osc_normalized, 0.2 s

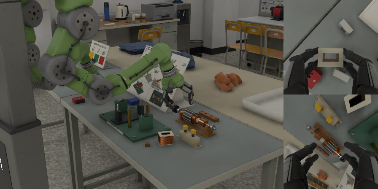R 522 -275 950, 40 -7 -91, -51 81 -29, 72, tips 18 -44 147, 18 43 147, -18 43 147, -18 -44 147. L 521 363 874, 37 15 -92, 45 -89 4, 52, tips 18 34 146, 18 -35 146, -18 -35 146, -18 34 146. Base. Camera -551 -1173 1488, 64 69 -34, 72 -69 -2

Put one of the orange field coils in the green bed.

[-0.001, -0.003, 0.000, 0.000, 0.000, 0.000, -0.14, 0.000, 0.000, 0.000, 0.000, 0.000, 0.000, 0.000, 0.000, 0.000, 0.000, 0.000, 0.000, -0.012, -0.270, 0.108, -0.074, -0.015, -0.135, 0.40, 0.000, 0.000, 0.000, 0.000, 0.000, 0.000, 0.000, 0.000, 0.000, 0.000, 0.000, 0.000, 0.000, 0.000, 0.000]
